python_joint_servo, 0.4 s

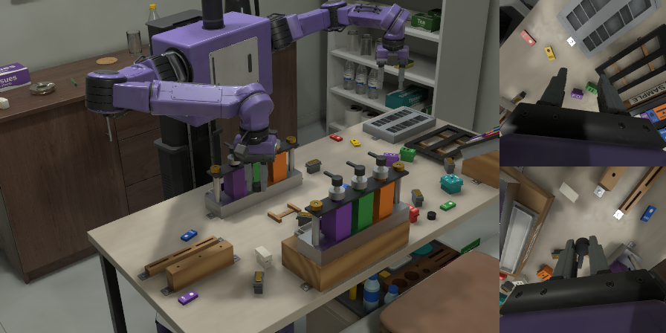R joints 121 63 60 110 -47 -100 -50, 476 -287 181, 1 0 -100, -83 -56 -1, 23. L joints 113 92 77 117 -43 -124 12, 399 421 201, 0 0 -100, 84 54 0, 50. Torso joints 737. Base. Camera 1383 -1218 926, -62 62 -47, 72 69 -5
right.servo_j([2.115, 1.094, 1.045, 1.921, -0.825, -1.751, -0.878])
right.gripper.move(0.023)
left.servo_j([1.967, 1.608, 1.351, 2.050, -0.753, -2.158, 0.204])
left.gripper.move(0.050)
torso.move(0.737)
base.move(0.000, 0.000, 0.000)

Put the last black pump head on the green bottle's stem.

right.servo_j([2.175, 1.013, 1.137, 2.169, -0.711, -1.785, -1.089])
right.gripper.move(0.000)
